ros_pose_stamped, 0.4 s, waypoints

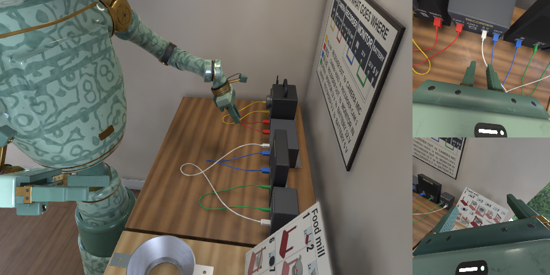R 417 -272 1277, 87 49 -9, 44 -65 62, 110. L 417 380 1012, 43 13 -89, 31 -95 1, 25. Base. Camera 744 -469 1632, -38 69 -62, 89 46 -3
right_pose: {position: {x: 0.4173, y: -0.2723, z: 1.2774}, orientation: {x: 0.613, y: 0.413, z: 0.671, w: 0.051}}
right_gripper: {position: 0.1100}
left_pose: {position: {x: 0.4175, y: 0.3796, z: 1.0121}, orientation: {x: -0.961, y: -0.151, z: -0.228, w: 0.033}}
left_gripper: {position: 0.0248}
base: {forward: 0.0000, left: 0.0000, turn_left: 0.000}

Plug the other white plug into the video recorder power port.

right_pose: {position: {x: 0.4175, y: -0.2725, z: 1.2772}, orientation: {x: 0.613, y: 0.413, z: 0.671, w: 0.051}}
left_pose: {position: {x: 0.4002, y: 0.3736, z: 1.0229}, orientation: {x: -0.964, y: -0.152, z: -0.216, w: 0.030}}
base: {forward: 0.0000, left: -0.0001, turn_left: 0.000}
